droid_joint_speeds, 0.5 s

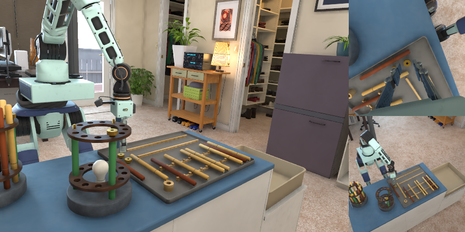R joints 7 44 27 119 -43 28 -23, 430 115 761, 0 0 -100, -97 24 0, 39. Torso joints 327. Base. Camera 1232 -363 1131, -71 66 -25, 67 74 7

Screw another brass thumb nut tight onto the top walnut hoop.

[-0.09, 0.13, -0.10, -0.04, -0.13, -0.10, 0.11, 0.71, 0.001, 0.000, 0.000, 0.000]
